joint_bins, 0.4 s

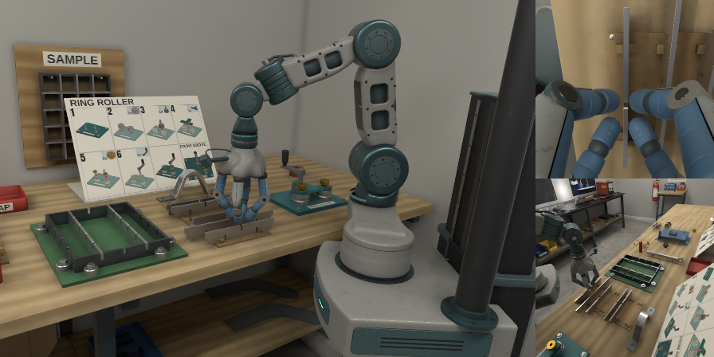R joints 99 -101 2 121 0 56 101, 338 -154 67, 0 0 -100, -15 -99 0, 20, tips 0 -20 158, 19 0 157, 0 19 157, -19 0 157. Torso joints 536. Base. Camera 314 793 440, -3 -96 -29, -100 2 6

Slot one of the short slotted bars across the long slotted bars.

134 124 131 129 128 124 126 31 128 128 128 128 128 128 128 128 128 128 128 128 128 128 128 128
